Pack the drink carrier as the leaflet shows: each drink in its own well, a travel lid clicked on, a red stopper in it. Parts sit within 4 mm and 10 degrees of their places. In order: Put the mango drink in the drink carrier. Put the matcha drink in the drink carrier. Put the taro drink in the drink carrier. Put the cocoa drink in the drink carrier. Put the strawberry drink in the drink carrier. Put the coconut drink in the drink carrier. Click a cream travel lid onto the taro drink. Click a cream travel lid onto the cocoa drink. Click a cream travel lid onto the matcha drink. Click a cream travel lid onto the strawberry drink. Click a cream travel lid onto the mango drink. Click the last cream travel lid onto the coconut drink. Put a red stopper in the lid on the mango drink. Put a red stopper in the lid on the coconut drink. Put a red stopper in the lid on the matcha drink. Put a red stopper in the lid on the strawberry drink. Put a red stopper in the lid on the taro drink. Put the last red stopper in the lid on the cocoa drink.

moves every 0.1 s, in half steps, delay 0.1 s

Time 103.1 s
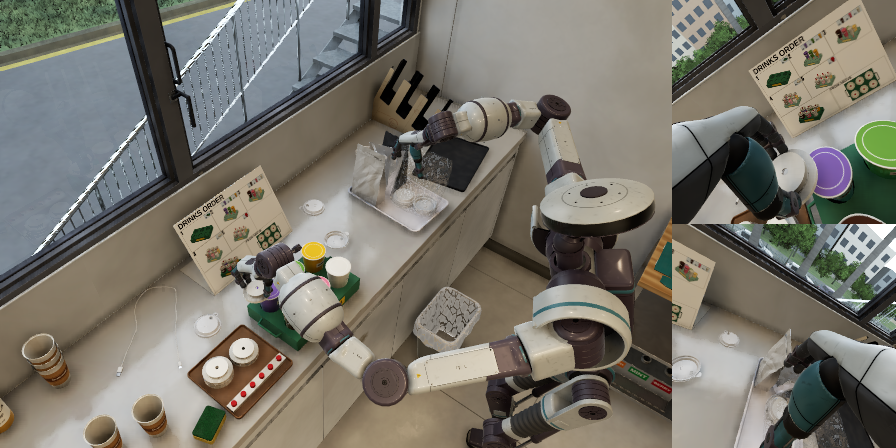C545 R562807638500600500443500582116t521490653i530626655m506626655e684768659 L436840523500600499582500443063t522483653i530401654m506399654e531813425

hold
hold
hold
L500502500
hold
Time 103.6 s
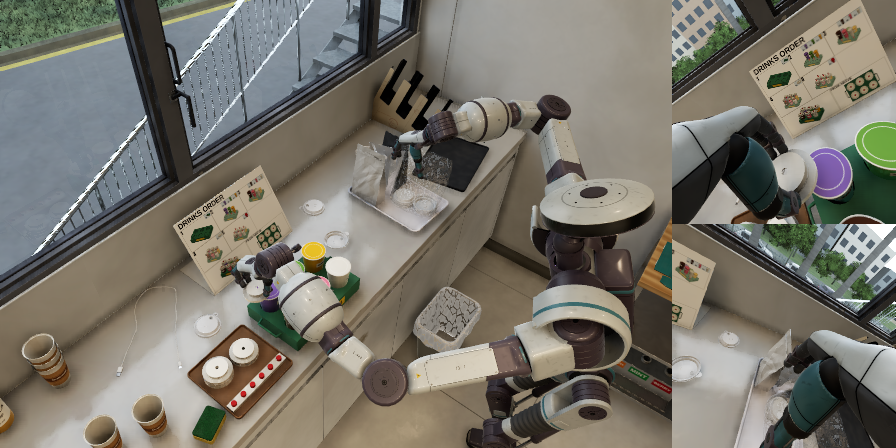C545 R562807638500600500443500582116t521490653i530626655m506626655e684768659 L435840523500600500582500443062t522482653i530401654m506400654e531814425

hold
hold
hold
L512508517
L524516533
L534526546
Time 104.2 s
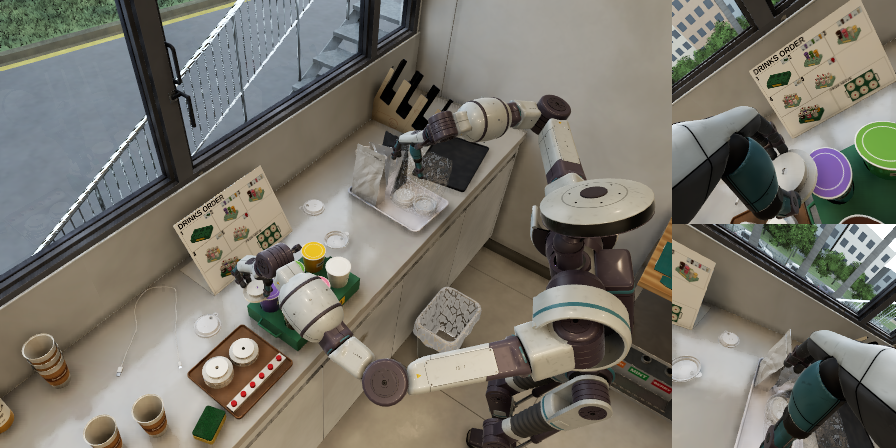C545 R562807637500600500443500582116t521490653i530626655m506626655e684768659 L437841525500600500582500443061t522482653i530401654m506400654e532815426

L535530549
L526536534
L511536515
L502528501t500492500i500506500m500506500
L500520500
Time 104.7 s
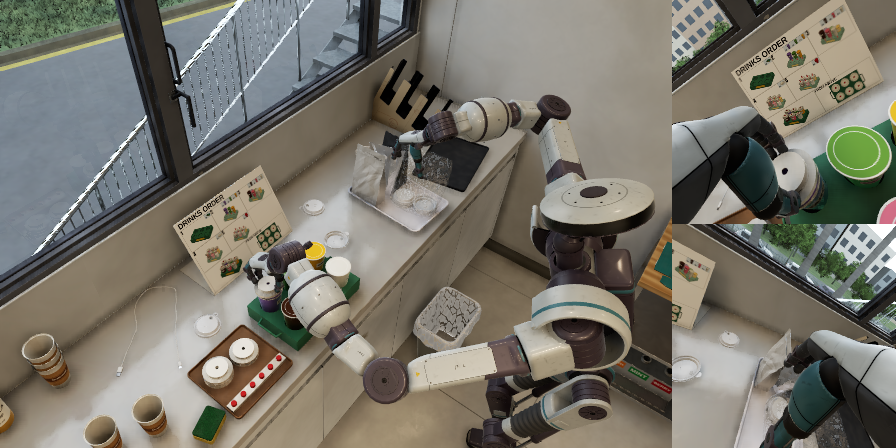C545 R562807638500600500443500582116t521490653i530626655m506626655e684768659 L443849533500600500582500443061t522482653i530403654m506399654e533820429

L500518500
L502522501
L500530500m500501500
L498538499
L498538499
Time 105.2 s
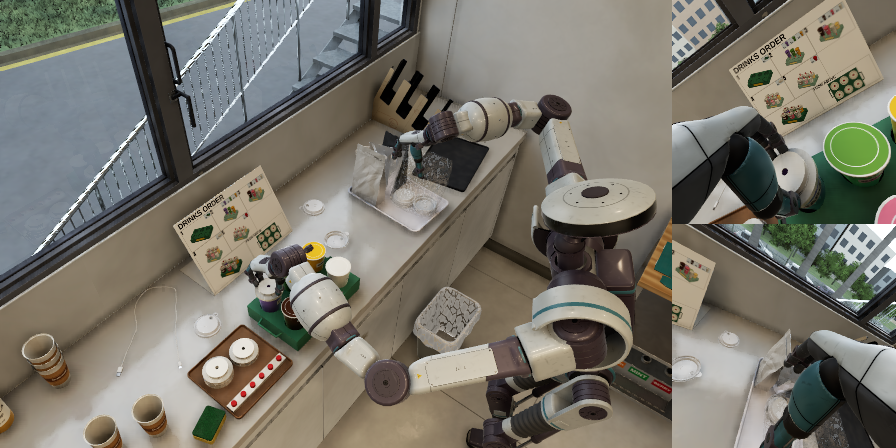C545 R563806637500600500443500582116t521490653i530626655m506626655e684768658 L443851533499600501582502443060t521483653i530402654m506403654e534822429

hold
hold
hold
L497518500t501492500i500505500
L496502499t500497500i500502500m500501500e496488499
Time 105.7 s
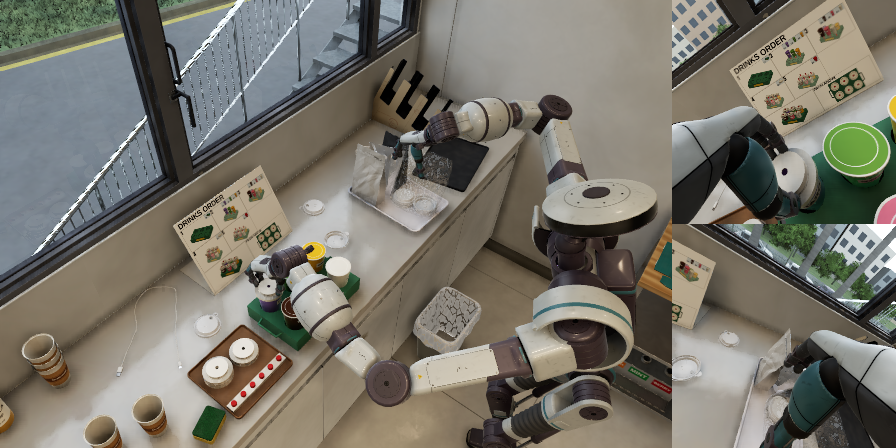C545 R563807637500600500443500582116t521490653i530626655m506626655e684768659 L444851533499600501582502443062t521484653i530402654m506403654e534822429

L497498500t500500499i500499500m500499500
L498496499t500500499
L501478498t500499500m500499500
L498460496t500500501i500499500m500499500
L493446486t500503501i500497500m500497500
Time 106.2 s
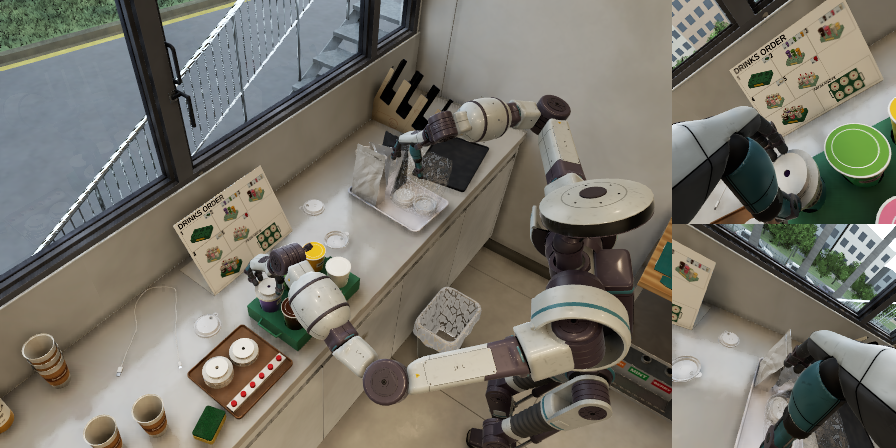C545 R562806638500600500443500582116t521490653i530626655m506626655e684768659 L443847533500600500582500443064t521485653i530400654m505402654e533819428

L487450471t500505500i500494500m500493500
L475466448
L465490427
L459510414t501500500
L457520410e507498454
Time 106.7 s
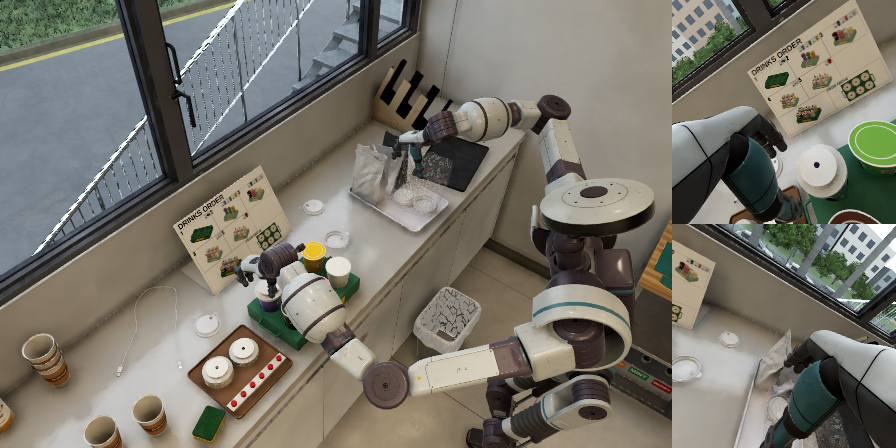C545 R562807638500600500443500582116t521490653i530626655m506626655e684768659 L436840518500600500582500443075t521490653i530395654m505395654e532815421

L461538416i499500500e510504456
L463552420
L469570430
L472580440
L477588452
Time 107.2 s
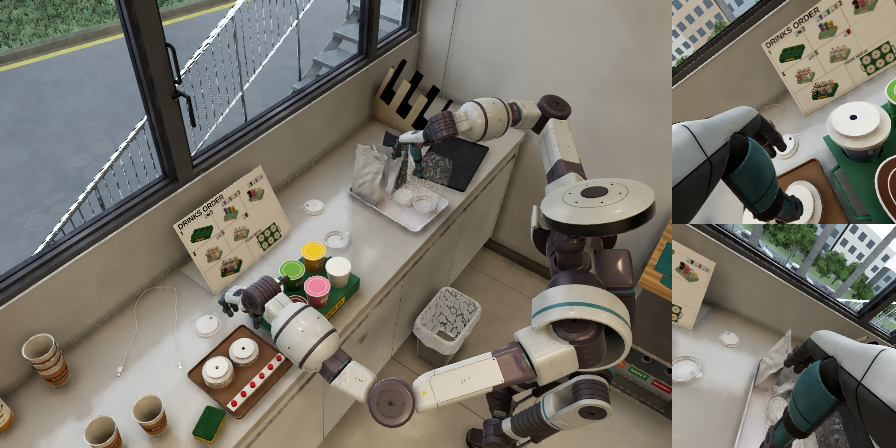C545 R562807638500600500443500582116t521490653i530626655m506626655e684768658 L426857497500600500582500442075t521490653i530395654m505395654e535819413

L482586462
L489574475
L496554489
L500528497
hold
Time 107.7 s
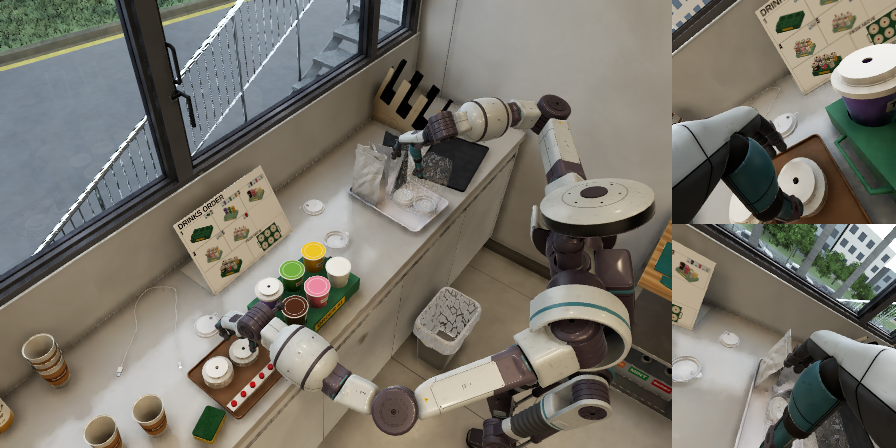C545 R562807638500600500443500582116t521490653i530626655m506626655e684768658 L424871492500600500582500443075t521490653i529395654m505395654e538826412

hold
L503518500
L503534500e503508500
L502540501e503510500
L499532502
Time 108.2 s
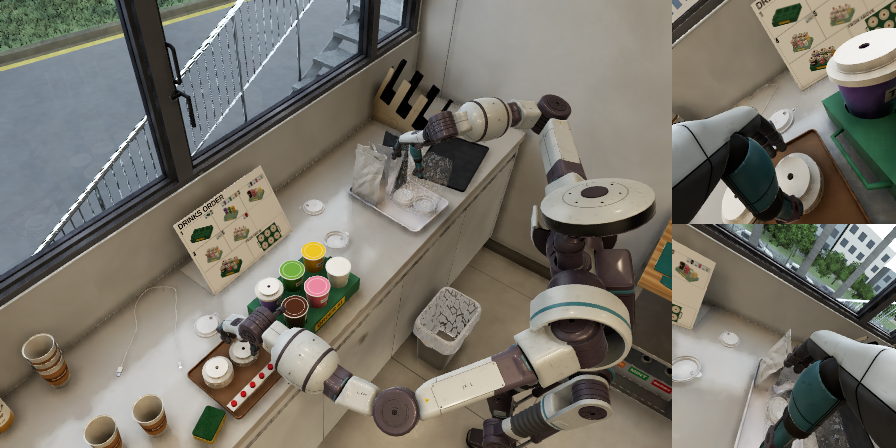C545 R562807638500600500443500582116t521490653i530626655m506626655e684768658 L424876492500600500582500443075t521490653i529395654m505395654e539827412

L500528500
L500520500
L500510500
hold
hold
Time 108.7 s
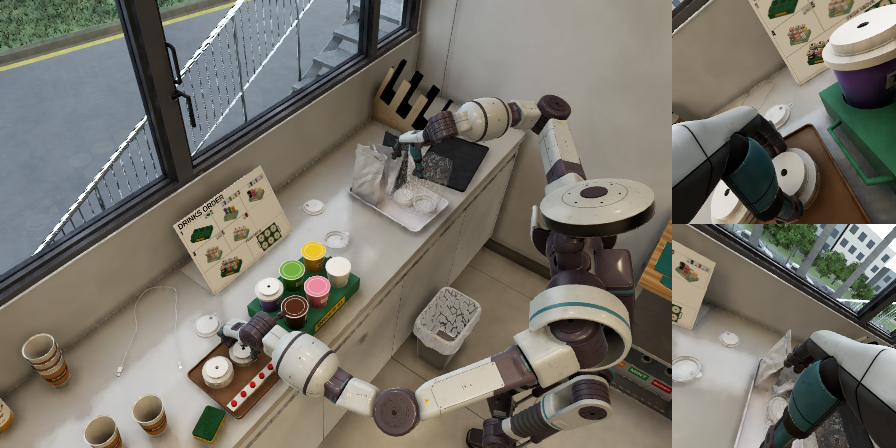C545 R562807638500600500443500582116t521490653i530626655m506626655e684768659 L424881492500600500582500443075t521490653i529395654m505395654e539829413

hold
L500502500t500496500i500504500m500503500
Lt500495500i500506500m500505500
L500500500
Lt500501500i500505500m501500500
Lt500499500i501500500
L500500500t500495500i500502500m500501500
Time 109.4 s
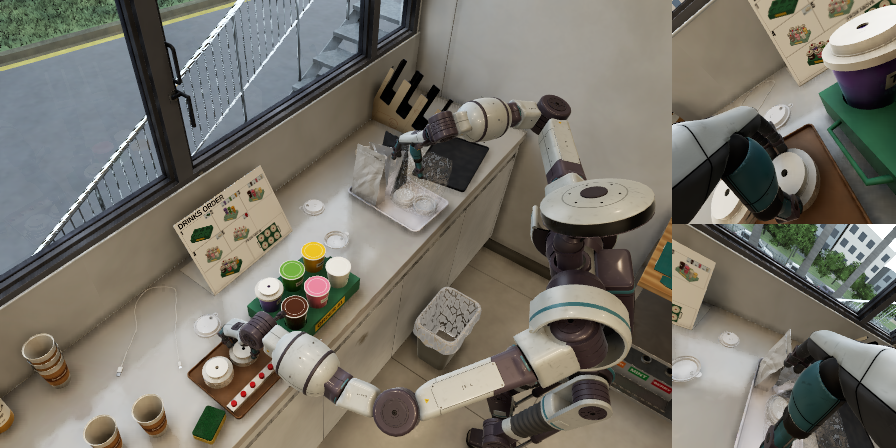C545 R562807638500600500443500582116t521490653i530626655m506626655e684768659 L424880492500600500582500443070t521488653i530399654m506398654e539829413

L500490500t501491500i500505500m500502500
L500474500t501490500i500506500m500503500
L502448501t500490500i500507500m500504500
L507428504
L519414508t500491499
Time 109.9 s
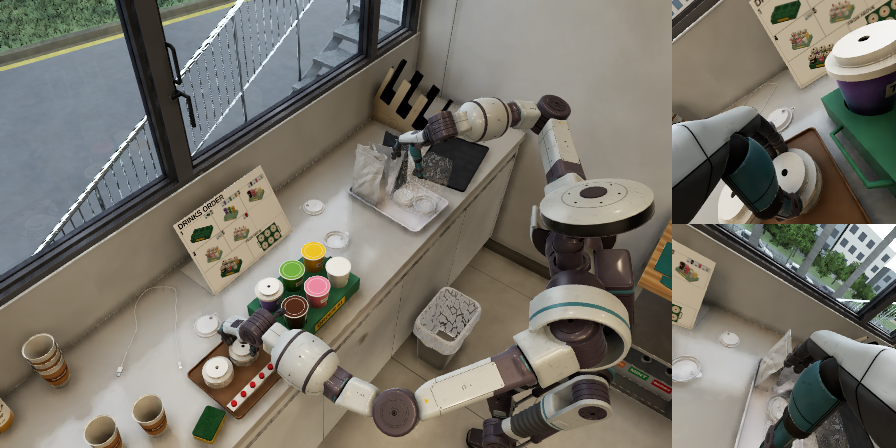C545 R562807638500600500443500582116t521490653i530626655m506626655e684768659 L424873493500600500582500443066t521486654i530400655m506398655e538826411

L535412514
L550416521t501490499i500507499m500504499e500476469
L561424524
L571434527
L578444531
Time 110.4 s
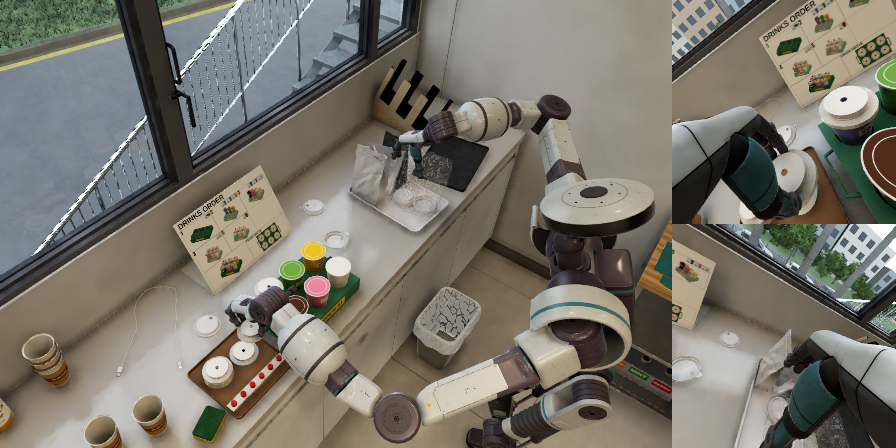C545 R562807638500600500443500582116t521490653i530626655m506626655e684768658 L436851497499600500582501443063t521484653i530401655m506399654e538821403

L581452533
L580462532
L566474526
L549484520
L524492512
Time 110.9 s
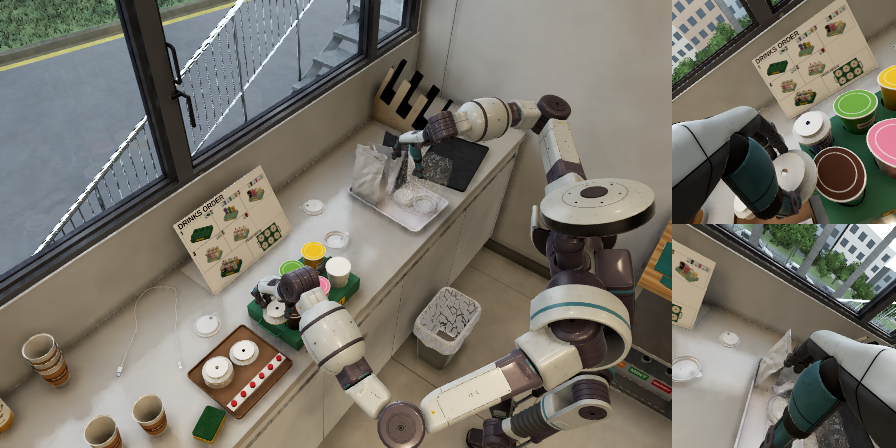C545 R562807638500600500443500582116t521490653i530626655m506626655e684768659 L456840505499600500582501443062t522483653i530402654m506400654e540821399

hold
L500502500
L500502500
L503502503
L512506517e499498504
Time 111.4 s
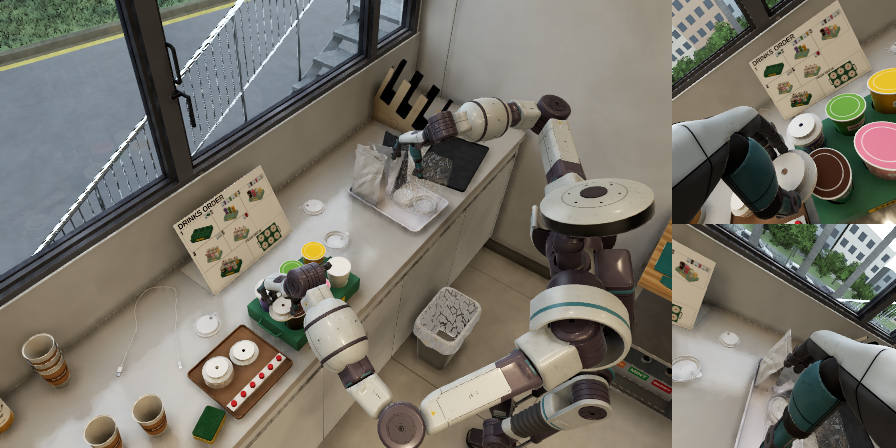C545 R562807638500600500443500582116t521490653i530626655m506626655e684768659 L458840506500600500582500443061t522482653i530402654m506400654e540821399

L524514533
L533524545
L536534545
L524536533
L511534515
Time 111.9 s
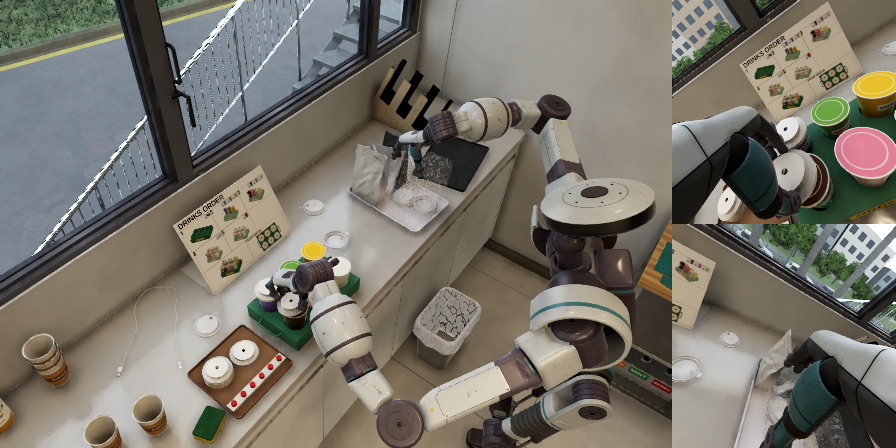C545 R562807638500600500443500582116t521490653i530626655m506626655e684768658 L465846515500600500582500443061t522482653i530402654m506400654e540825403

L503526503t500491500i500508500m500505500
L501520498
L500518500
L500524500
L500528500
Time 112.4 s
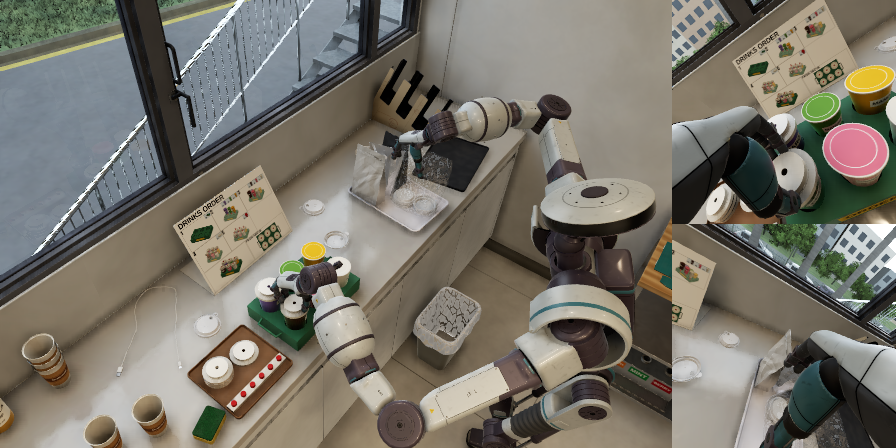C545 R563807637500600500443500582116t521490653i530626655m506626655e684768658 L466851516500600500582500443059t521483654i530403655m506403654e541827403

L500536500m500501500
L498536499
L498536499
hold
hold
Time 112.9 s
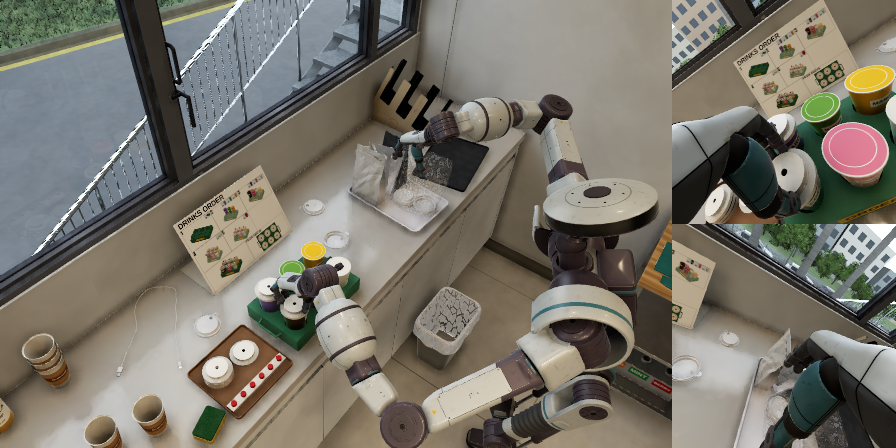C545 R563807637500600500443500582116t521490653i530626655m506626655e684768658 L466851516498600502582502443061t520484654i530402655m506403654e542828403

L498518499t501492500i500505500m500502500
L498502499t500497500i500502500m500501500
L497498500t500500499i500501500m500501500
L498494499t500500499i500499500m500499500
L501476498t499500500e492480501
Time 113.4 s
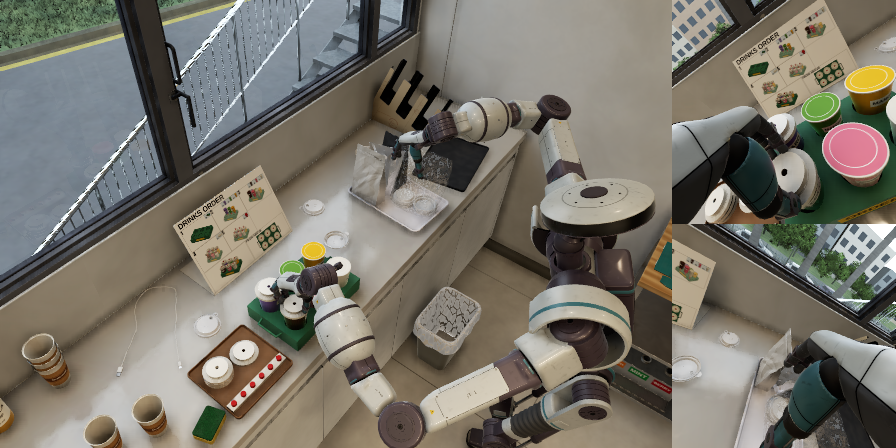C545 R562807638500600500443500582116t521490653i530626655m506626655e684768659 L466851516500600501582501443064t520486653i530402655m506402654e541828403

L497456497t500500501i500499500m500498500
L484444492t500502501i500496500m500496500
L468450482t501505500i500493500m500493500
L443470468t501503499
L422492456
